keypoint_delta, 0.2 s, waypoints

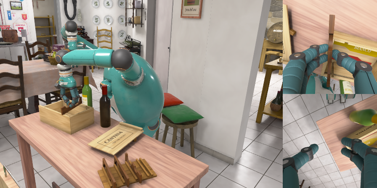R -426 312 1466, 0 100 0, 44 0 -90, 45, tips 0 -32 146, 12 30 147, -12 30 147. L -344 430 1077, 6 100 4, -92 4 39, 3, tips 0 11 145, 12 -10 147, -12 -9 146. Base. Camera 1441, 1 33 95, 100 -3 0

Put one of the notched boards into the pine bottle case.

R500500500498500504502500496t500500500i500500500m500500500 L497502549509500502499500501t500490496i500508497m500508497 B500500500
